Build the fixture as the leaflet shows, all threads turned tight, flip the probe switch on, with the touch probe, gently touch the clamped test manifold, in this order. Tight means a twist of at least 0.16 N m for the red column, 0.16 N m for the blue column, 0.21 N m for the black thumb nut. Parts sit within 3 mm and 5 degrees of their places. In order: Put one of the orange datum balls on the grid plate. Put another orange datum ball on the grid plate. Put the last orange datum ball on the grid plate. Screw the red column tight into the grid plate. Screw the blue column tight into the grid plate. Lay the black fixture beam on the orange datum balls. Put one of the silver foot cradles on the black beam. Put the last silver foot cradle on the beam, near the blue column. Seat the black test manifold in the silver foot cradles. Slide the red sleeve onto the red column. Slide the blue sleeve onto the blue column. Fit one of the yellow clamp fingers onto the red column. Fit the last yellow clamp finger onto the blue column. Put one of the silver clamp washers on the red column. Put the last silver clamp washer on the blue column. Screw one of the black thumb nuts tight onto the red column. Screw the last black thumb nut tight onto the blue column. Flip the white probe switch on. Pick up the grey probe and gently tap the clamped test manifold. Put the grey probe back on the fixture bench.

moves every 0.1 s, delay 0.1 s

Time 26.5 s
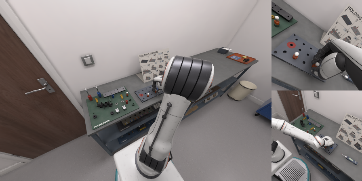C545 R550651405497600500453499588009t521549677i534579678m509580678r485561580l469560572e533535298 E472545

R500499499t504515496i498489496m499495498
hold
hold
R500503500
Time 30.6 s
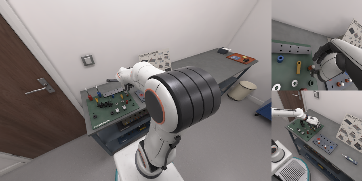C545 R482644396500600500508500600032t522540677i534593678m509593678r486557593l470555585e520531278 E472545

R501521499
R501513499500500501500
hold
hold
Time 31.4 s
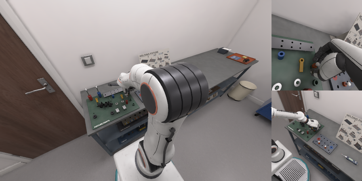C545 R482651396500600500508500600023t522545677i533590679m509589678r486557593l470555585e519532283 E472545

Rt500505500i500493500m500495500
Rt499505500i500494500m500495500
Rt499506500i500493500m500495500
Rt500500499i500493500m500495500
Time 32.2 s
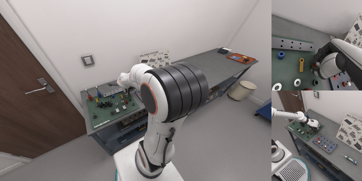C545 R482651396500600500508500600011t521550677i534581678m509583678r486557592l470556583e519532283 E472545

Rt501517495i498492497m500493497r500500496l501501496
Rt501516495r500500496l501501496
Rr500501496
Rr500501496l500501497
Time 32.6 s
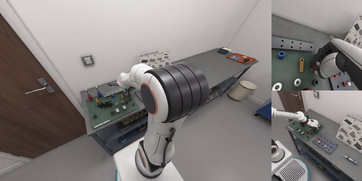C545 R482651396500600500508500600010t522551677i534582678m509582678r486557586l470557578e519532283 E472545

Rr500501496l500501497
R500498500
R500490500r499501496l500501497
R502482501
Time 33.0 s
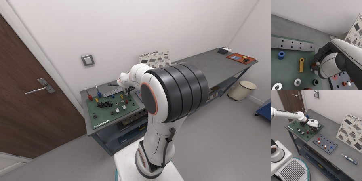C545 R482651396500600500508500600010t521551677i534582678m509582678r486558583l470558575e519532283 E472545

R510480504500502499500
R519483509500504499500r500502499l500501499
R531492513500506500500
R540499517501508500500
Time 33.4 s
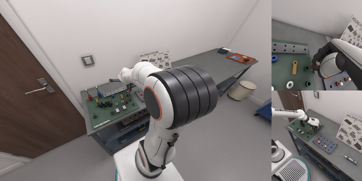C545 R490643400500600500513500599010t521551677i534582678m509583678r486560580l469559572e520531280 E472545

R545503519501508499500
R545503519501509498500
R545502519502509498500
R543503518502509498500
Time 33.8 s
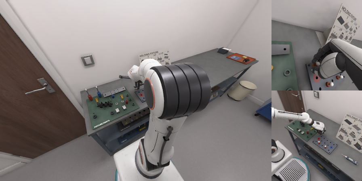C545 R507645407501600501525499597009t521551677i534582678m509583678r486560580l469560572e520532283 E472545

R533508513502507499500
R519512507501504499500
R509509502
hold
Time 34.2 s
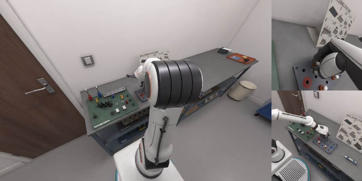C545 R519649413501600501532498595009t521551677i534582678m509583678r486560580l469560572e520533290 E472545

R500499499501500499500
hold
hold
R500502501
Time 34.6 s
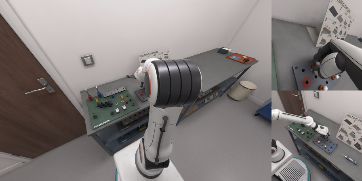C545 R519649413502600502532497595009t521551677i534582678m509583678r486560580l469560572e520533290 E472545

R500504502499500499500
R501504501
R501503500
R500502499t501515495m499492496r499501499
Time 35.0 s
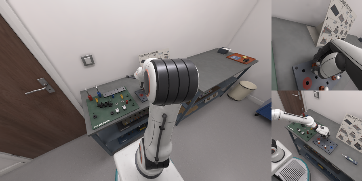C545 R519651413503600501532498595009t521551677i534582678m509583678r486560580l469560572e520533292 E472545

hold
hold
hold
R501503499500500501500
R501506499
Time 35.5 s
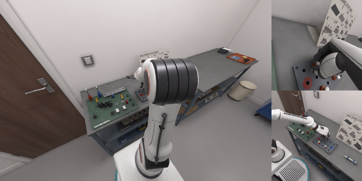C545 R519651413503600501532498595009t521551677i534582678m508582678r485561579l469560572e520533292 E472545

R500505499
hold
hold
hold
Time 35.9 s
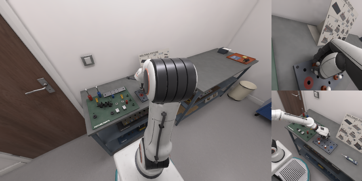C545 R519653413502600501532498595009t521551676i534582678m508582678r485561579l469560572e520533293 E472545

Rt500507498i499495499m500496499
Rt501500500i500499500m500499500
Rt500499500i500501500m500501500
R500497499t500499500i500502500m500502500
R500486500t500498500i500502500m500502500
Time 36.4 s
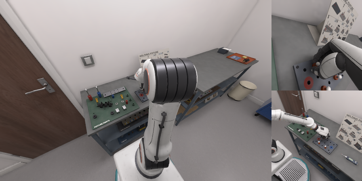C545 R519653413502600501532498595012t522550677i534582679m508583678r485561579l469560572e520533293 E472545

R498473500t500501500i500499500m500499500
R491464500500498500500t500495500i500505500m500504500r500499502l500499502
R481463499499495500500t500490500i500510500m500510500r500498506l501497504
R469468500499492500500t500487500i500513500m500513500r500498505l501497508
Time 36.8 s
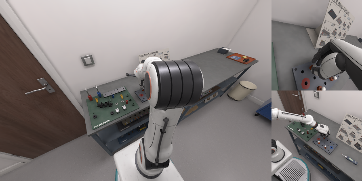C545 R517643413502600502531498595014t521549677i534584679m508584678r485561580l469559573e520532288 E472545

R458476500499489500500r500498509l501499505
R452486500499487500500l501500503
R448490500499486501500m501501500r500499507l501500502
R448492500499486501500r500500503l500500502
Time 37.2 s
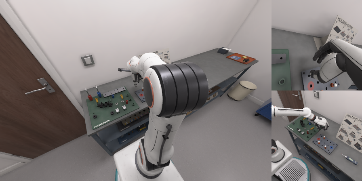C545 R498632413503600501514499599040t521536677i534597679m508597678r486557590l469557580e519532285 E472545

R448492500500486501500r500500503l500500502
R449492498500486502500l500500502
R449492496499486502500l501500502
R449491494499486502500
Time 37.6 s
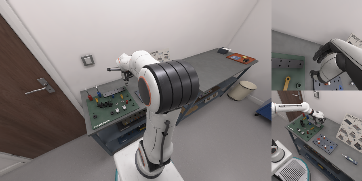C545 R475628413503600501493499600040t521536677i534597679m509597678r486557593l469557582e516532288 E472545

R449492492500485502500l501499501
R450491489500485502500l501499501
R451491487499485502500
R451491485499485502500l500500501
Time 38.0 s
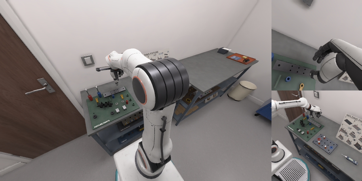C545 R453625409502600501471500596040t521536677i534597679m509597678r486557594l470556584e513533291 E472545

R452491482500485502500l500500501
R454491479500485502500
R455491477499484502500
R456491475499484501500
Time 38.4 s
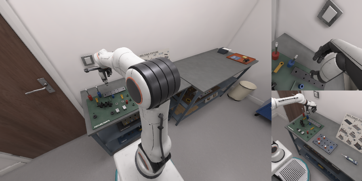C545 R434621402502600501452500588040t521536677i534597679m509597678r486557594l469556585e511534292 E472545

R456491473499485502500
R455490472499485502500
R458492474499485502500
R462498476500486502500
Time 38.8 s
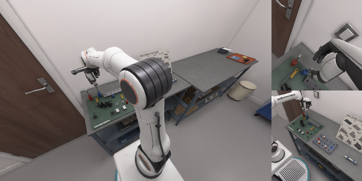C545 R414617391501600500433501574040t521536677i534597679m509597678r486557594l470556585e507534293 E472545

R469508480500489501500
R482524488499494501500
R495536496
R502538500
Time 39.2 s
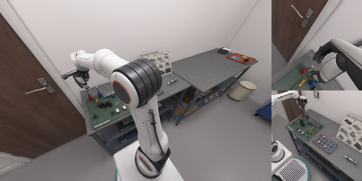C545 R401623382501600500422501562040t521536677i534597679m509597678r486557594l470556585e501536296 E472545

R502531500
R502518500
hold
hold
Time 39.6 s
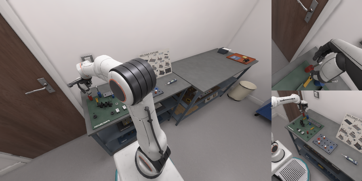C545 R401634382501600500422501562040t521536677i534597679m509597678r486557594l470556585e500537297 E472545

hold
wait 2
R502499499
hold
hold
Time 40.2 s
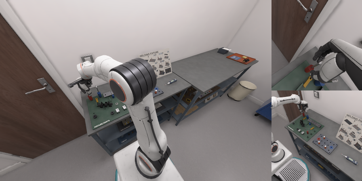C545 R401634382500600500422500563040t521536677i534597679m509597678r486557594l470556585e500537297 E472545

hold
R501506500
R501514500
R501519500
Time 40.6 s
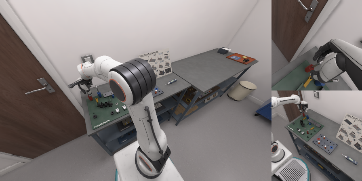C545 R401636382500600500422500563040t521536677i534597679m509597678r486557594l470556585e500537297 E472545

R502518500
R502516500
R501513500
R501507499
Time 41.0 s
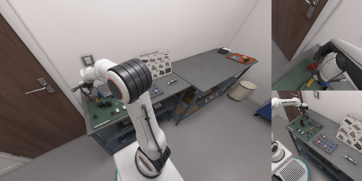C545 R401644383500600500422500562040t521536677i534597679m509597678r486557594l470556585e498538299 E472545

hold
hold
Rt500504500i500495500m500497500
Rt500506500i500493500m500495500
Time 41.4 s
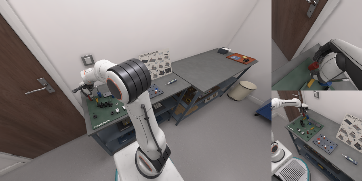C545 R401645383500600500422500563039t521536677i534596679m509597678r486557594l470556585e497539300 E472545

Ri500493500m500495500
Rt500505500i500493500m500494500
Rt500505500i500493500m500494500
R501499500t500505500i500493500m500494500
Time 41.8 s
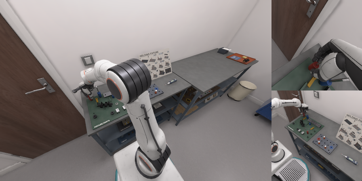C545 R401645383500600500422500563026t521542677i534588679m509590678r486557594l470556585e497539300 E472545

Rt500500499i500497500m500494500
Ri499498499m500494500
Rm500498500
Rt501513498i499492498m499497498r500500498l501500499
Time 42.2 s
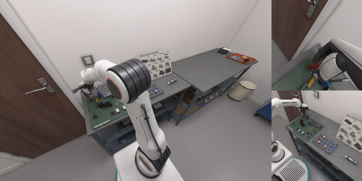C545 R401645383500600500422500563022t521541677i534585679m509584679r486557594l470556585e497539300 E472545

Rt502521495i499489497m499495497r500500496l501500496
Rt502522495i498488497m499493497r500500496
Rt502520495m500493497r500500496l501501496
Rt502519495r500500496l501501496
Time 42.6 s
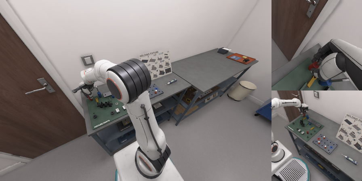C545 R401645383500600500422500563018t521545677i534584679m509584678r486557590l470556581e497539300 E472545

Ri498488496r500501496
Rr500501496l500501497
Rr500501496l500501497
R501497500
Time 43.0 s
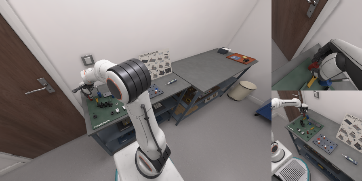C545 R401645383500600500422500563018t521544677i535584679m509584678r486558585l470557577e497539300 E472545

R501486500r500501496l500501497
R502473499
R508462498500499501500t502521494i497487496m499491496r499501497l500501498
R516459497500497500500t503522493i497487495r499502498l500501498
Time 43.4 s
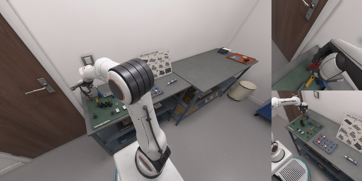C545 R401638382500600500422500562018t521544677i535584679m509584678r486558581l469559574e499538298 E472545

R529467494500494500500t503525492i497485495m499490495
R540479490500492500500t503526492m500489495r500502499
R548490488499492500500
R551496488499491500500i497485494
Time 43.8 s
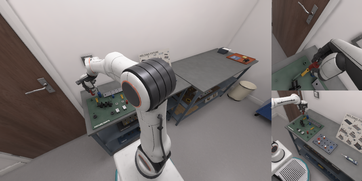C545 R418626379499600501416499554018t521545677i535584679m509584678r486560579l469560572e512533288 E472545

R552499488499490499500
R553499487499490499500
R553499488498491499500
R553500490498490499500
